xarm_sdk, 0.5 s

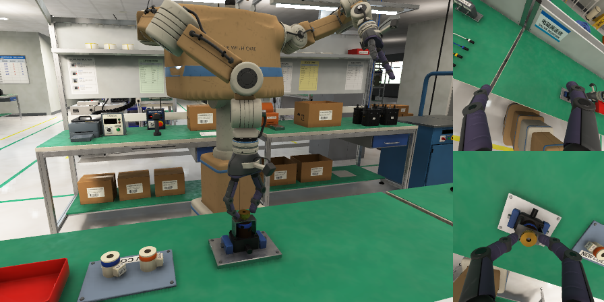R 432 -188 111, 0 0 -100, 15 -99 0, 34, tips 0 -26 146, 0 25 147. L 370 371 455, 60 -21 -77, 16 -91 37, 126, tips 0 75 146, 0 -74 147. Base. Camera 955 -515 419, -85 46 -25, 47 88 0
right.set_servo_cartesian([431.8, -187.5, 110.6, -179.9, -0.1, 8.5])
right.set_gripper_position(228)
right.move_thumb(0.0, -25.7, 145.8)
right.move_index(0.0, 24.7, 146.7)
left.set_servo_cartesian([370.3, 371.5, 455.1, 154.2, -31.2, 24.0])
left.set_gripper_position(850)
left.move_thumb(0.0, 74.6, 146.0)
left.move_index(0.0, -74.1, 146.5)
base.move(0.0, 0.0, 0.0)

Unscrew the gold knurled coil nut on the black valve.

right.set_servo_cartesian([431.0, -187.9, 110.1, -180.0, 0.0, -55.0])
right.set_gripper_position(258)
right.move_thumb(0.0, -28.2, 145.8)
right.move_index(0.0, 26.7, 146.7)
left.set_servo_cartesian([370.1, 371.5, 455.1, 154.3, -31.2, 24.0])
